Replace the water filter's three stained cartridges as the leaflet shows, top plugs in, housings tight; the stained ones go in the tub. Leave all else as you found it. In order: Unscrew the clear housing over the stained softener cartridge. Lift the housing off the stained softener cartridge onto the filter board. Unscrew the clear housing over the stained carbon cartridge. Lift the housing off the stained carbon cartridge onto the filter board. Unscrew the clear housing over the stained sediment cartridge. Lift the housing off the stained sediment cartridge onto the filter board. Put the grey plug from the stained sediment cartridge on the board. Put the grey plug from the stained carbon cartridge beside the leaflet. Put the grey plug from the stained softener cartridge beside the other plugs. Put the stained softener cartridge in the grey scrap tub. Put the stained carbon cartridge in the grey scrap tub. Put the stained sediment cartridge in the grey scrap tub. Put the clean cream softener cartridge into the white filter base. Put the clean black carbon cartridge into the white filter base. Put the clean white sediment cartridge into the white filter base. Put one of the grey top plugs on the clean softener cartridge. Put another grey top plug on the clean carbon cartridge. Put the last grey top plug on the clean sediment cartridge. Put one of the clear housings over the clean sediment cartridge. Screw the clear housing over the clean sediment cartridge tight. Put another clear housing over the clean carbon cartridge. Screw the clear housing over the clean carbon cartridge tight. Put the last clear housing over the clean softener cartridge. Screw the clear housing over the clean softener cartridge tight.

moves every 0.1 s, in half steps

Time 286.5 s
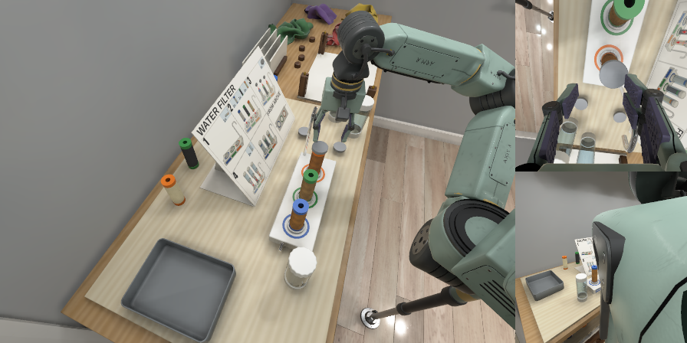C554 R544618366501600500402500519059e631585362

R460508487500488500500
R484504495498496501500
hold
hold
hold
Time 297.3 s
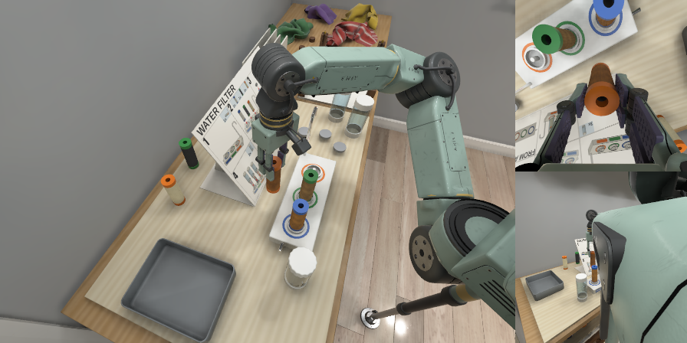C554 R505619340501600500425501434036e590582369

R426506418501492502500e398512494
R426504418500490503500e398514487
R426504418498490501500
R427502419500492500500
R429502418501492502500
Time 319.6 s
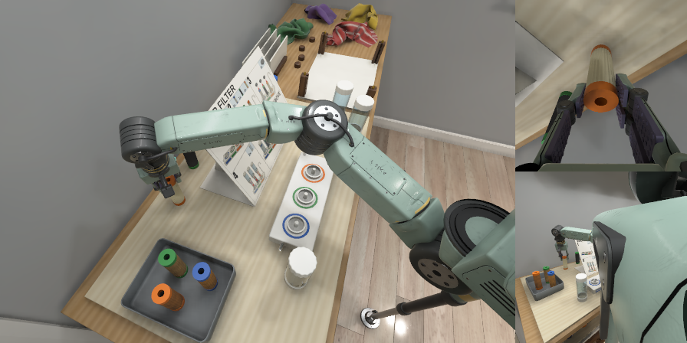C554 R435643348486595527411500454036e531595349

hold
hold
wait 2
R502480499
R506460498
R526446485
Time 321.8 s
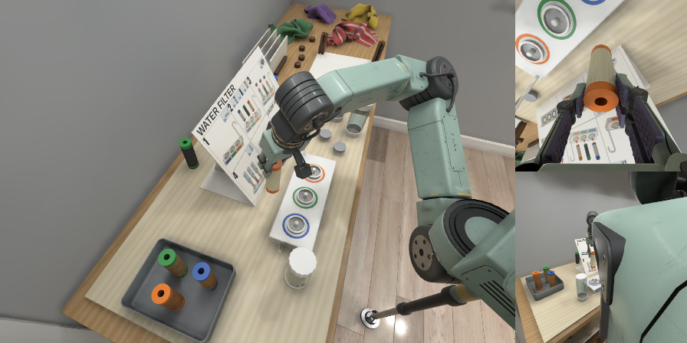C554 R510619345485595527411499454036e595586371

R592504563
R590506563500500497500e604538499
R590510563e608526484
R589512559e618510467
R572514546e593508468
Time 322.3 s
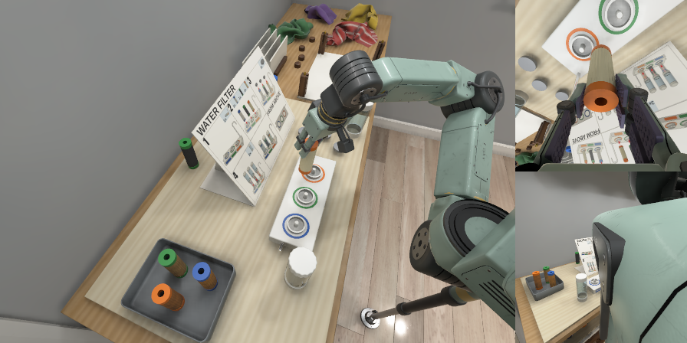C554 R534622362486595526411500453036e625593368

R548512531e558516481
R525510516
hold
hold
hold
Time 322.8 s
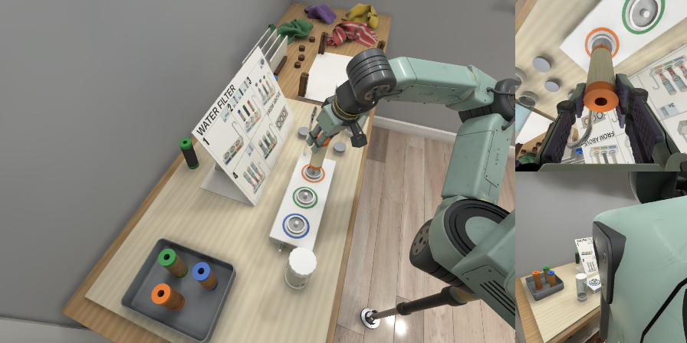C554 R540623366486595527411500454036e632595366

R500512500
R499524498
R499530498
R500530500
R500528500
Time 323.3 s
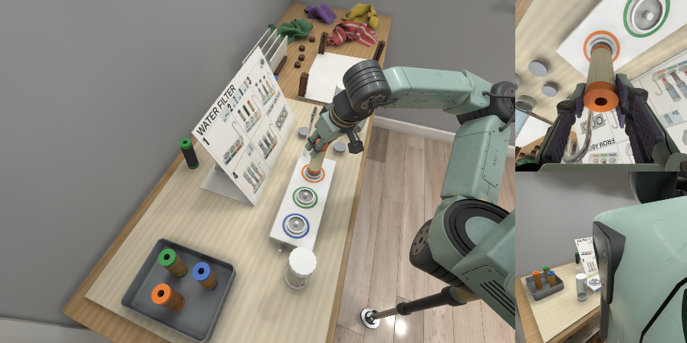C554 R540629366486595527411500454036e633598367

R500526500
R500518500
R500512500
R500506500
hold
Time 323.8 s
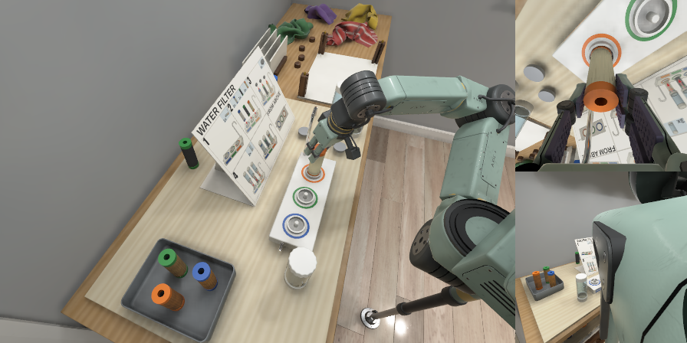C554 R540634366486595527411500454036e633600367

hold
R500502500500500500520
hold
hold
hold
hold
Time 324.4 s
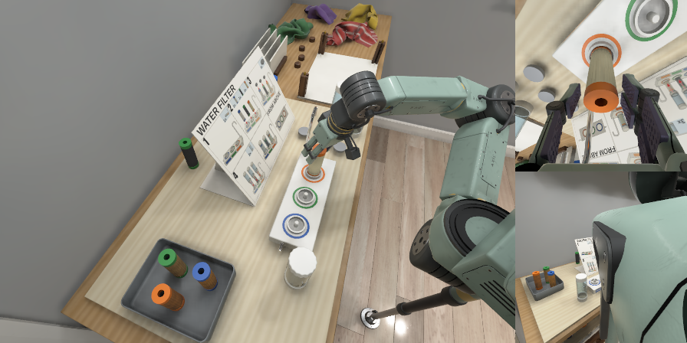C554 R540634366486595527411500454056e634601367

hold
R500486500
R500462500
R496442498
R488436494
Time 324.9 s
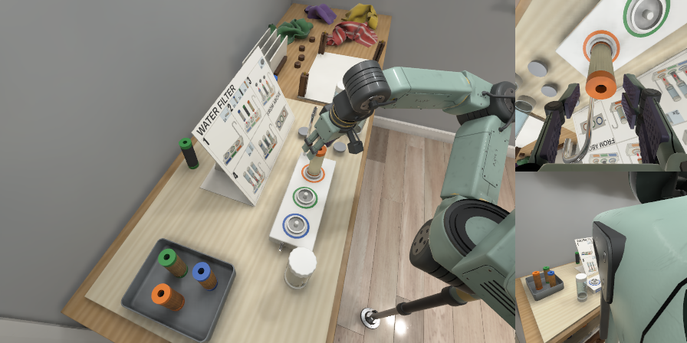C554 R540627366486595526411500454056e632597366

R465442484
R434456469500502500500
R412470459500504500500
R402484453500504500500
R400494450500504500500
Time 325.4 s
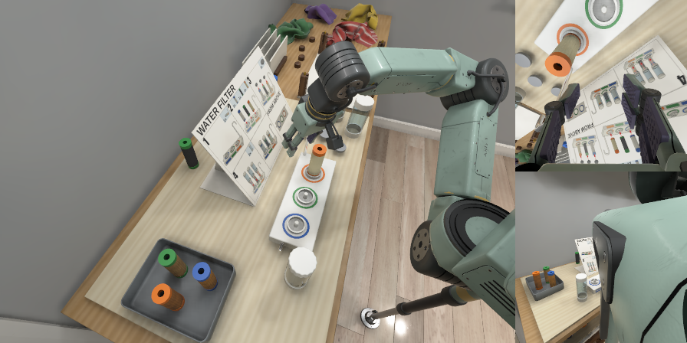C554 R522616357487596527410501456056e612583368

R402500453501504502500e387484509
R401504451500504503500e383496507
R402508453500504503500e382506503
R400508453498506501500e378510494
R399510455500506500500e385504483
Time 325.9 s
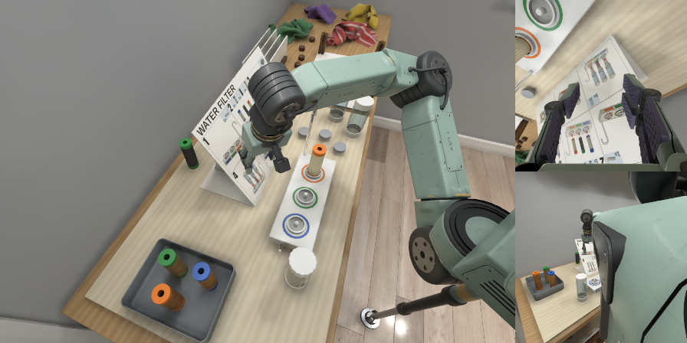C554 R496617345489596527408500460056e581581368

R396512461501506502500
R395510466501504502500
R394512475500504503500
R394512485500506503500
R392512499500506503500
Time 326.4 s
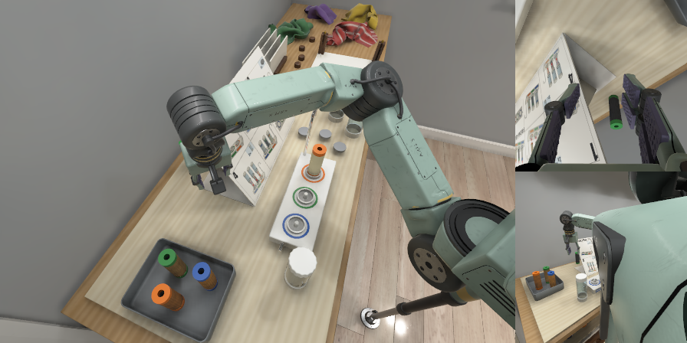C554 R468620337491596527406501465056e553581358

R394514515501504502500
R399514535501504502500
R409514555502504503500
R422514576501504504500
R435514591501504502500
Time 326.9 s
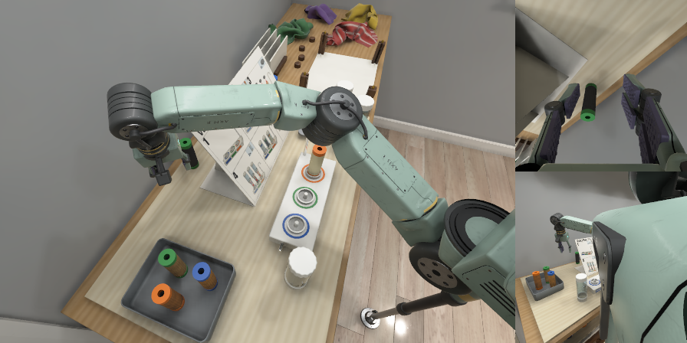C554 R443623346492596528405501470056e534587346

R452514603501504502500
R469518608502504503500
R491520612502504503500
R516524608
R529520596501502502500
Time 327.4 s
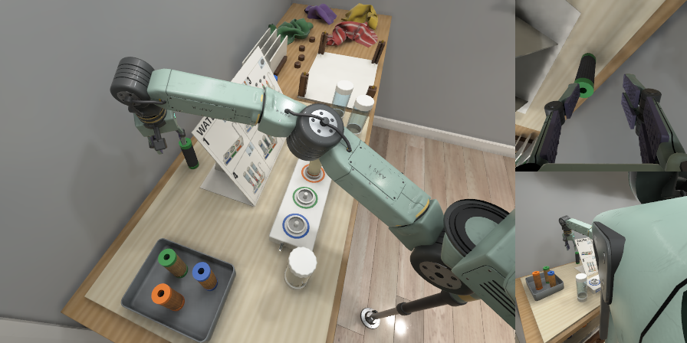C554 R437628373492596528404500473056e528593344

R530516570501502502500
R522508539
R510504517
hold
hold
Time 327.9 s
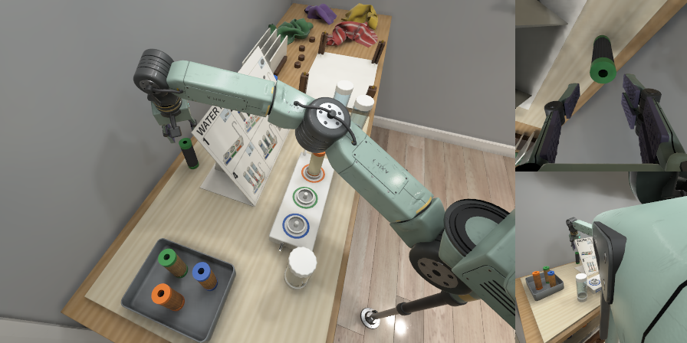C554 R442630383492596528403500474056e532594349

hold
R499516498
R498534497
R498546497
R498546497
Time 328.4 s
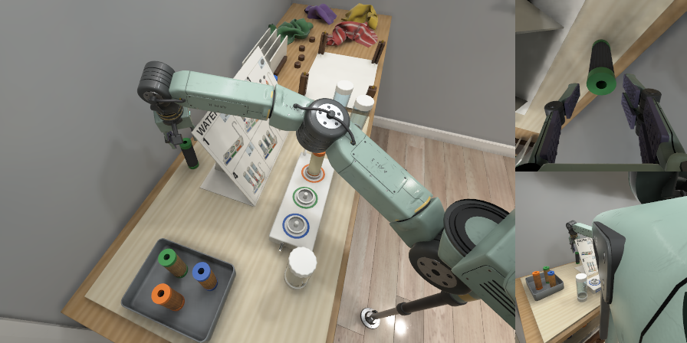C554 R441637383492595529403500474056e533596351

R499542498
R499532498
R502518499
hold
R500500500
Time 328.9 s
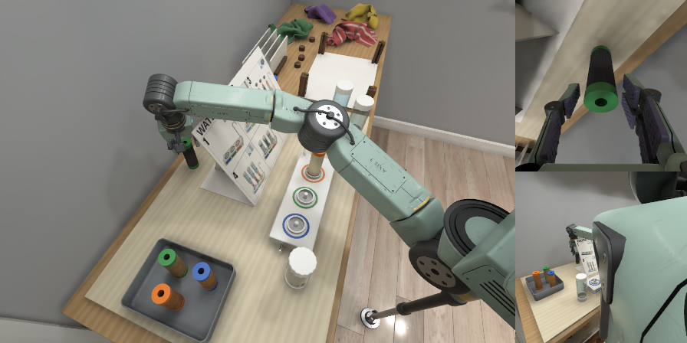C554 R441643382492595529403500474056e534599353

R500500500500500500471
hold
hold
hold
hold
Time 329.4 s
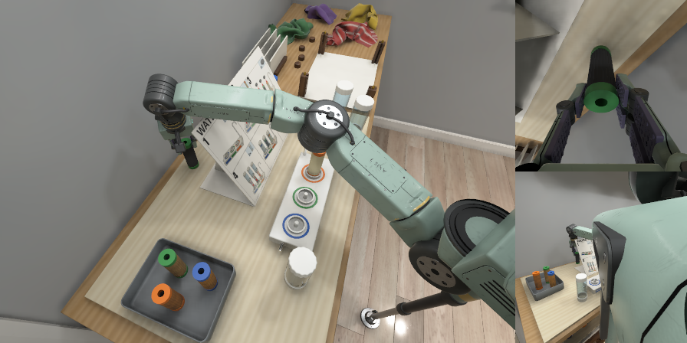C554 R441643382492595529403500474037e534599353

hold
hold
hold
hold
hold
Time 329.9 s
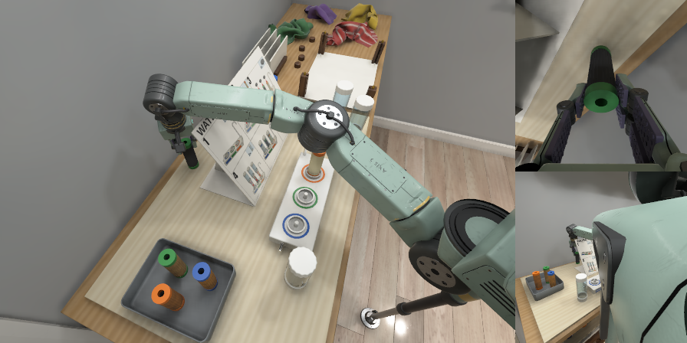C554 R441643382492595529403500474036e534599353

R499482498
R496462495
R488448471
R478450444
R469452418502498499500
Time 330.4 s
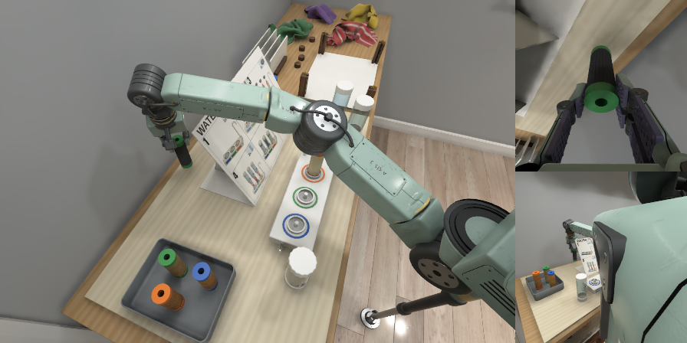C554 R438632374492596528403500474036e531595348

R473460408502496499500
R497466402500496500500
R527470402
R554474412497498500500
R572478416497496500500
